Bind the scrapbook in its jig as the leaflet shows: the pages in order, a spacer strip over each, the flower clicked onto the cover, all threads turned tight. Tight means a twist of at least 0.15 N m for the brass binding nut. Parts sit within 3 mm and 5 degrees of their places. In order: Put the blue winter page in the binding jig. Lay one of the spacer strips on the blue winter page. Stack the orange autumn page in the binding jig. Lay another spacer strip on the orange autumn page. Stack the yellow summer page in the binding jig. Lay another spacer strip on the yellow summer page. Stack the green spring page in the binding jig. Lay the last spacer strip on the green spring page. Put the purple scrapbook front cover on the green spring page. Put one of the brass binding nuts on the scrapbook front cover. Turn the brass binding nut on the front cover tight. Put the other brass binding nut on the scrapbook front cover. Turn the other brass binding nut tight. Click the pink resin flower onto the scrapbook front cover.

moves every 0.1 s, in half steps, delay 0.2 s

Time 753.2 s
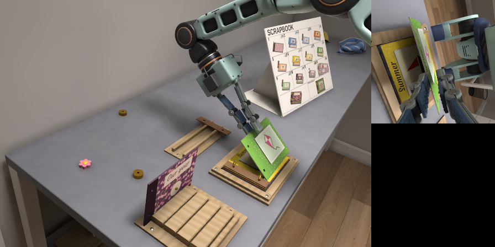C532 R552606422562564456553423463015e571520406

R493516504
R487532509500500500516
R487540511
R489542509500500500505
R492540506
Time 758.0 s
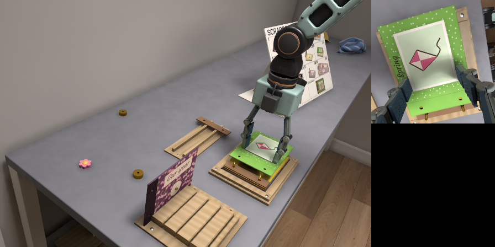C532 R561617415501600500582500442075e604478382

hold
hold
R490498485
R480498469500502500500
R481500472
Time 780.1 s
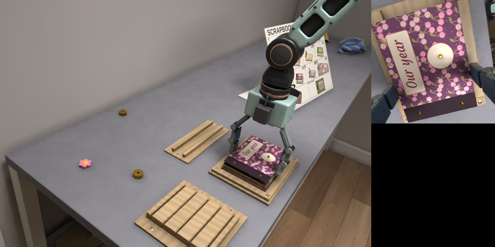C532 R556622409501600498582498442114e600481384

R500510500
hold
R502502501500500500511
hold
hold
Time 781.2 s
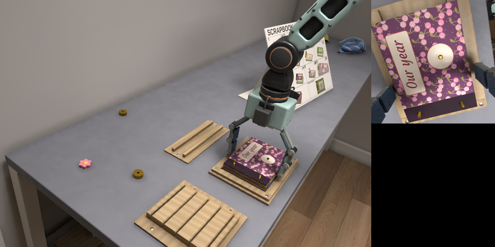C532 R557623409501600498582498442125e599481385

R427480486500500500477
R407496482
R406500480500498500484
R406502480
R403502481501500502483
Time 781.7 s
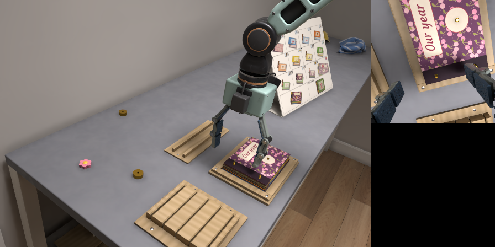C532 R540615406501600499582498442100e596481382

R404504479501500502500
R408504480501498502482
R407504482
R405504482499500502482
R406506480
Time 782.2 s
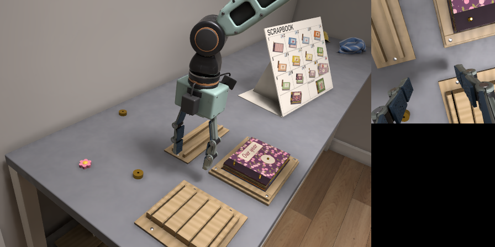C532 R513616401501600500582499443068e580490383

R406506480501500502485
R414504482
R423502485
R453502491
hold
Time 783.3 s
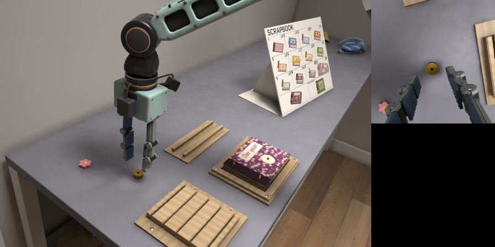C532 R485618395500600500582500443046e561507381

R500550506
R501536502
R500520500
hold
hold
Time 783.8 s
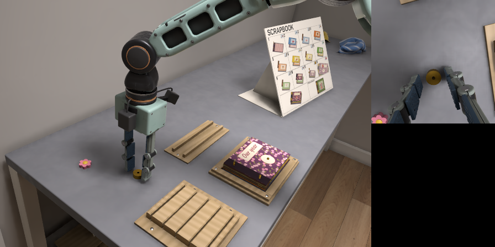C532 R485627396500600500582500443040e558512382

R500500500500500500460
hold
hold
hold
hold
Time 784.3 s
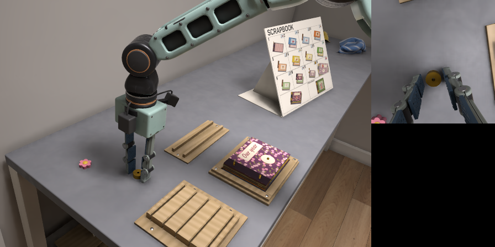C532 R485628396500600500582500443029e558512382

hold
hold
hold
R500470500
R504440501500496500500
R520432502500486500500
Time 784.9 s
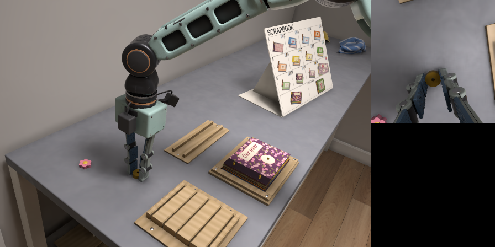C532 R485628396500600500582500443023e558512382

R541444503500470500500
R566466508500452500500
R587484510498436499500
R596494513498428499500
R597496511501426498500
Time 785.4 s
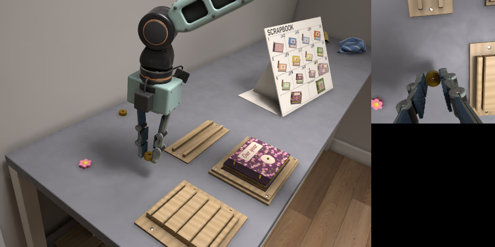C532 R493613397499600501593501463023e569499383

R595496510501428498500
R595494510501428498500
R597494511501428498500
R599496511501426498500
R596500513499426498500
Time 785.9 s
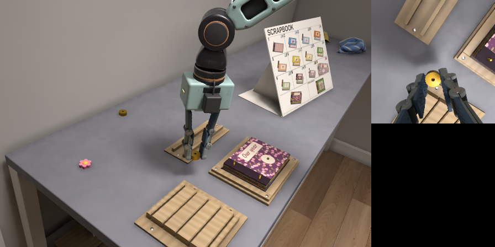C532 R520612400499600500595501531023e588488388

R590504511499430498500
R571516507499436498500
R545526504500446500500
R518520503500470500500
hold
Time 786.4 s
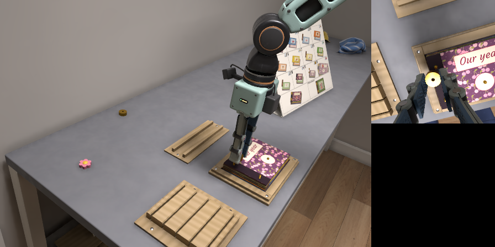C532 R545613402500600500555500584023e606481389

R500498500
hold
hold
hold
R488504507
R476506512
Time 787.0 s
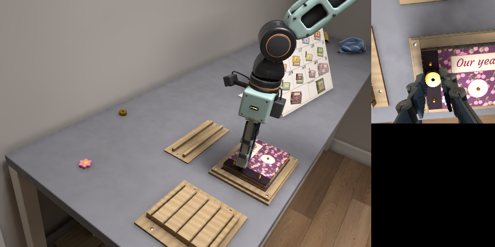C532 R547615403500600500543500590023e607482391

R478506512
R485502508
R493504502
R498510501
R500512500
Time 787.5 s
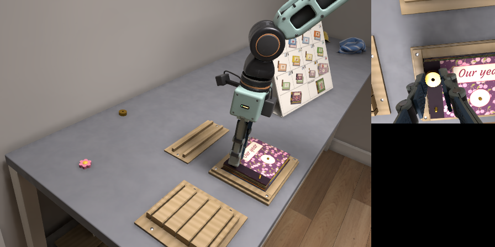C532 R543616405500600500543500590023e604485394

R500512500500498500500
hold
R500504500500500500500
hold
hold
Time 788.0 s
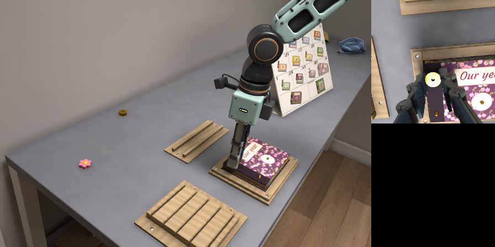C532 R543618405500600500543500590023e603486395

R500504500500526500500
R500504500498556499500
R500504500498580499500
R500504500500598500500
R500504500501604498500
R500504500501606498500
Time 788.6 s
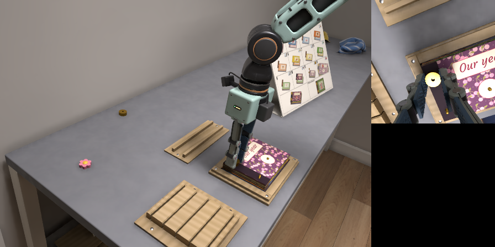C532 R543618405500600499573500569023e601485392

R500504500501606498500
R500504500500606500500
R499504502500606500500
R499504502501606498500
R499504502501606498500
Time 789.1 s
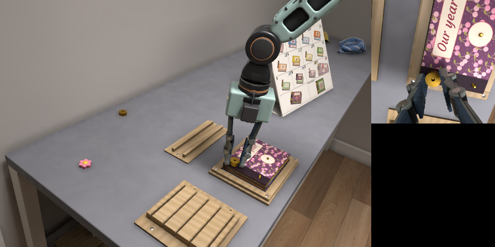C532 R543618405500600500595500468023e595482383

R500504500498606499500
R500504500500606500500
R500504500501604498500
R500504500499606498500
R500504500500602500500
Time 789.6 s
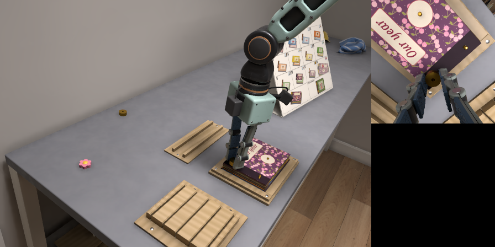C532 R542618405500600500533500406023e591481377

R500504500500588500500
R500504500500568500500
R500504500500540500500
hold
hold
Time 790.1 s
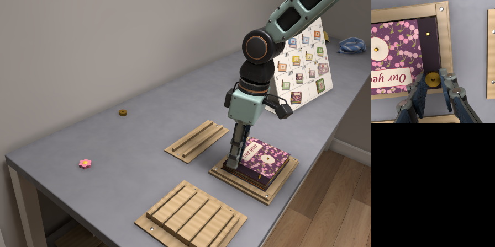C532 R542619405500600500451500413023e587481372

R500504500500526500500
R500504500500556500500
R500504500498580499500
R500504500498598499500
R500504500500604500500
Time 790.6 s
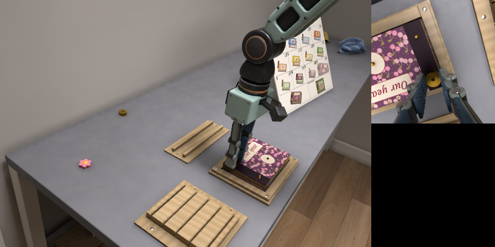C532 R543619405500600500430500429023e586481370

R500504500500606500500
R500504500500606500500
R500504500501606498500
R500504500501606498500e471510469
R499504502500604500500
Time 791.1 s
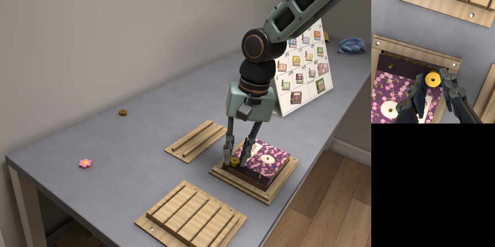C532 R543619405500600500404500527023e581482362

R498504501500606500500
R498504501501606498500
R498504501501604498500
R498504501500604500500
R498504501500606500500
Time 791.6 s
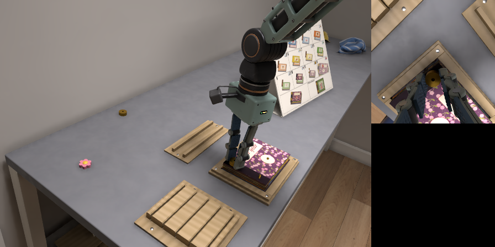C532 R543619405500600500461500592023e576484356

R498504501500604500500
R498504501500588500500
R498504501500568500500
R498504501500538500500
hold
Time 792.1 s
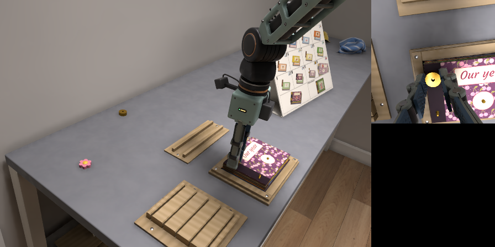C532 R543618405500600499552500586023e570487348

hold
R499504502500500500511
hold
hold
hold
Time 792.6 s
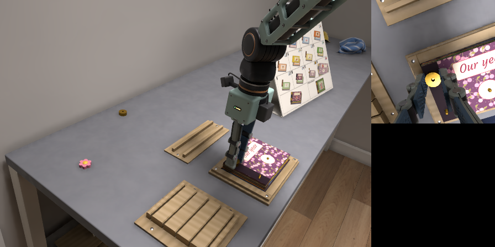C532 R543619405500600500565500576025e569488347

R500502500500496500500
R500502500500472500500
R500500500500444500500
R498500499500418500500
R498500499500400500500
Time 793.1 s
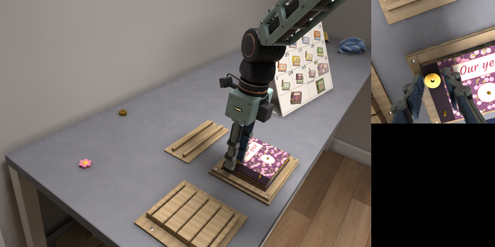C532 R543619405500600500558500581035e569488348

R501500498499390502500
R500500500499390502500
R500500500500390500500
R500500500500392500500
R498500499500392500500
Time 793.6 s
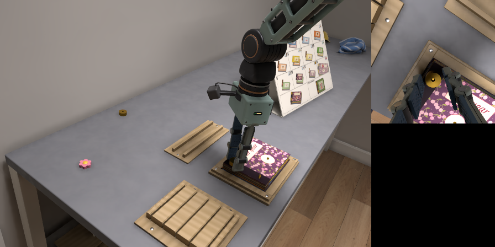C532 R543619405500600500469500595034e575484356

R500500500500390500500
R500500500499388502500
R500498500499390502500
R500498500500390500500
R500500500500392500500
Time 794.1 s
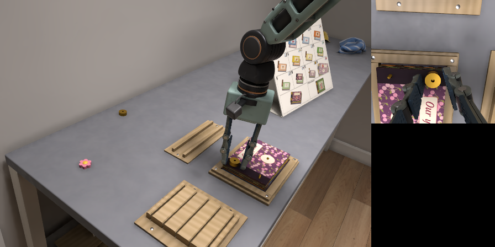C532 R542619405500600500402500520034e581482363

R500500500500390500500
R500500500500390500500
R500500500500390500500
R500500500500392500500
R500500500500392500500
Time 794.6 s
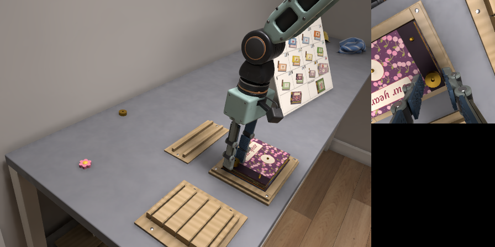C532 R542619405500600500434500425034e586481370

R500500500500390500500
R502500501500390500500
R502500501500390500500
R500500500498390499500
R500500500498390499500
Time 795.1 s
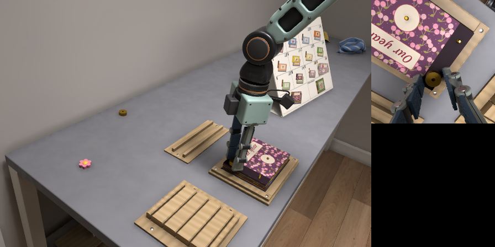C532 R542619405500600500533500406034e591481377

R500500500499390502500
R501500498499390502500e515504519
R500500500500390500500
R500500500500392500500
R500500500499392502500
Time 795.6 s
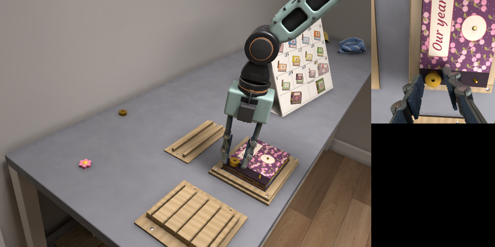C532 R543619405500600499598500482034e596482384

R500500500499394502500
R500500500500408500500
R500500500500430500466
R500500500500462500500
hold
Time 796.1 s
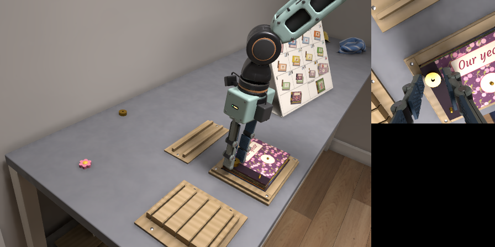C532 R542619405501600500564500577035e601485393

hold
hold
R500500500499500502500
R500500500499504502500
R500500500500528500500
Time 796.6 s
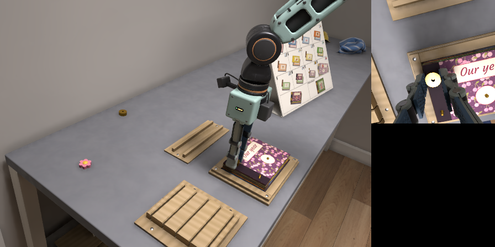C532 R543619405501600500556500583024e602485393

R500500500500558500500
R500500500500586500500
R500500500501602498500
R500500500499610498500
R500500500500612500500
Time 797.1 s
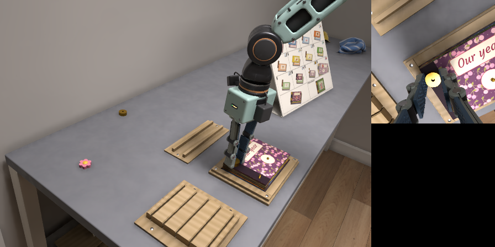C532 R543619405500600500584500554023e600484390

R500500500501612498500
R500500500501614498500
R500500500501612498500
R500500500501612498500
R500500500501612498500
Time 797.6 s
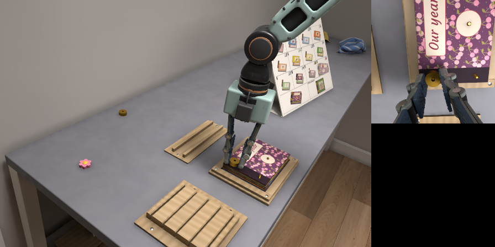C532 R543619405500600499588500452023e594482382

R500500500500612500500
R500500500500614500500
R500500500500612500500
R500500500499612498500
R500500500499612498500
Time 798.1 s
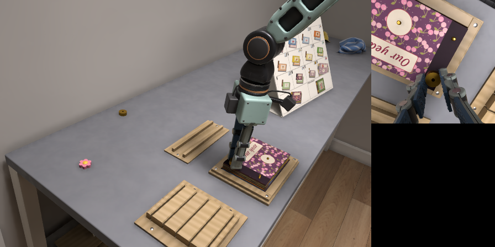C532 R543619405500600500500500400023e589481375

R500500500500612500500
R500500500500612500500
R500500500500612500500
R500502500500612500500
R500502500501612498500
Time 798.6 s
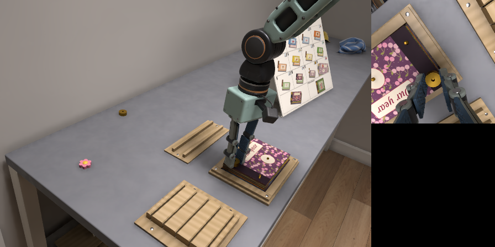C532 R543619405500600499412500453023e584481368

R500502500501612498500
R500502500501612498500
R500502500500612500500
R500502500501612498500
R500502500501612498500
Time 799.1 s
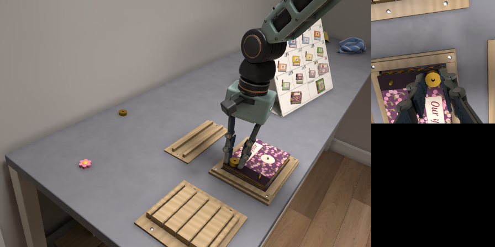C532 R543619405500600499424500565023e578483359

R500502500501612498500
R500502500500612500500
R500502500500610500500
R500502500501610498500
R500502500499594498500e470522467
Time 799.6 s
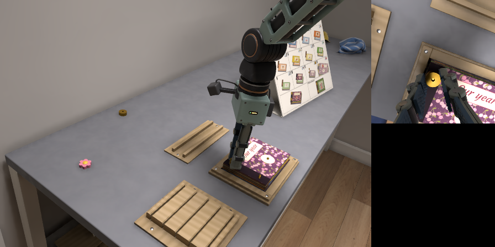C532 R543619405500600500520500598023e572486351

R500502500500572500500
R500502500500540500500
hold
hold
R499502502500498500511
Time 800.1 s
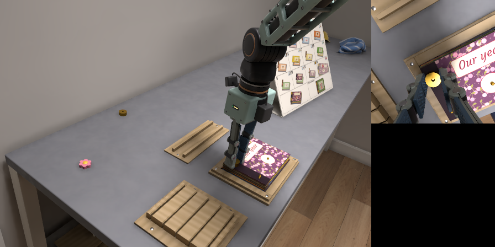C532 R543619405500600500576500566023e568489345

hold
hold
hold
R500500500500496500500
R501500498500472500500
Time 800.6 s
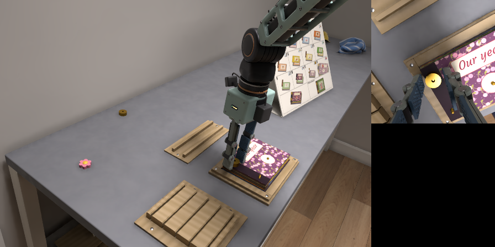C532 R542619405500600500576500565035e567490346

R501500498500442500500
R500500500500416500500
R500500500500396500500
R500500500500390500500
R500498500500388500500
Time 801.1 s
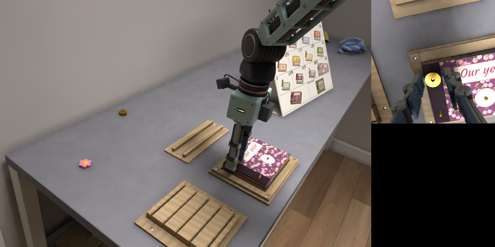C532 R543619405500600500544500590034e570487349

R500498500499388502500
R498500499499388502500
R500500500500388500500
R500500500500388500500
R500500500500388500500
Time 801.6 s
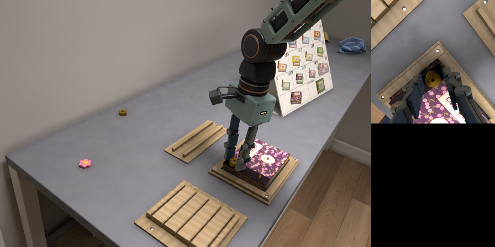C532 R543619405500600500433500574034e578483359

R500500500500388500500
R500498500499388502500
R500500500499388502500
R500500500500388500500
R500500500500386500500
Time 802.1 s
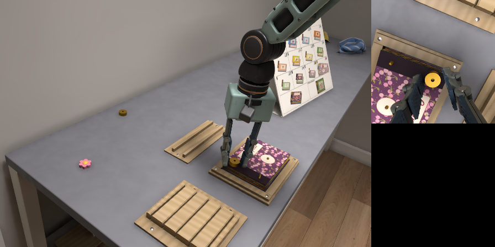C532 R543619405500600500403500477034e584481367

R500500500500388500500
R502500501500390500500
R500500500500390500500
R500500500500388500500
R500500500500388500500
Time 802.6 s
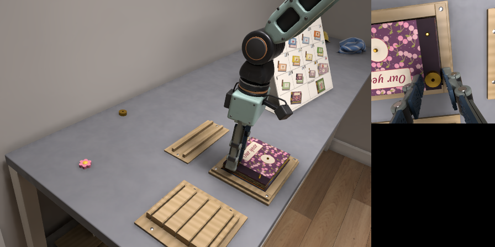C532 R543619405500600500474500403034e589481374

R500500500500388500500
R500500500500388500500
R500500500500388500500
R500500500500388500500
R500500500500388500500
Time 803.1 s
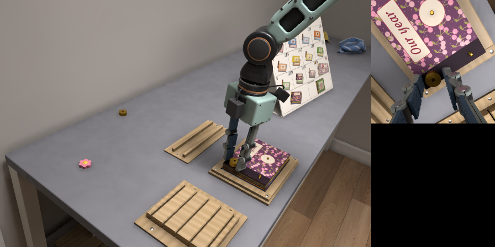C532 R543619405501600500566500425034e593481380

R500500500498390501500
R500500500498390501500
R500500500500388500500
R500500500502390501500
R500500500499408502500e515508519
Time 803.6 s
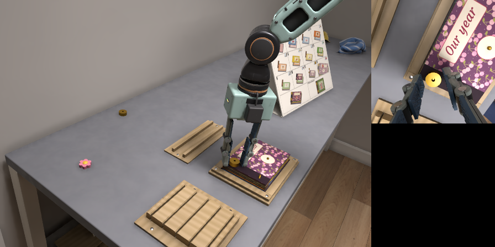C532 R542619405500600499598500522034e598483388

R502500499499430502466
R500500500500460500500
hold
hold
R500500500500500500500
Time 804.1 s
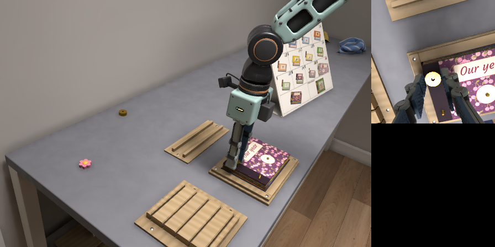C532 R543619405501600500555500583024e602485393

hold
R500500500500506500500
R500500500500530500500
R499500502500558500500
R499502502500584500500
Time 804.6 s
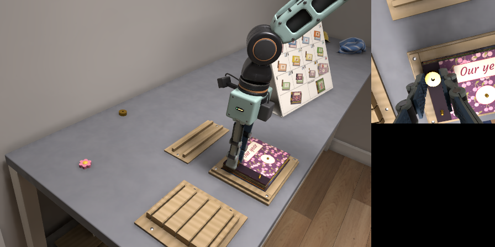C532 R543619405501600500557500582024e602485393

R499502502500602500500
R499502502500612500500
R499502502501612498500
R499502502501612498500
R499502502501612498500
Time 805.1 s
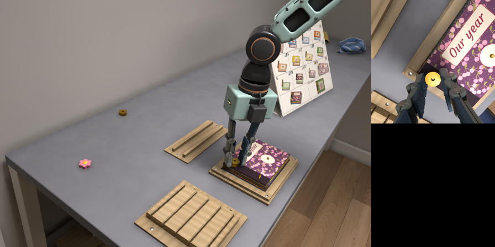C532 R543619405500600499600500504024e597482385

R500502500501612498500
R500502500501612498500
R500502500501614498500
R500502500501614498500
R500502500499612498500
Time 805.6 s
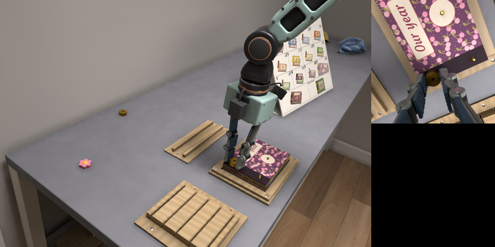C532 R542619405500600500561500420024e592481379

R500502500498612499500
R500502500500614500500
R500502500500612500500
R500502500500612500500
R501502498499612498500
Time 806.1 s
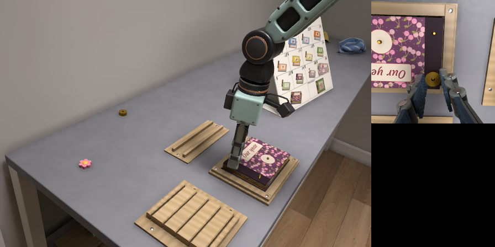C532 R542619405500600500458500409024e587481372

R501502498498614499500
R501502498500612500500
R500502500501610498500
R500502500501612498500
R500502500501614498500
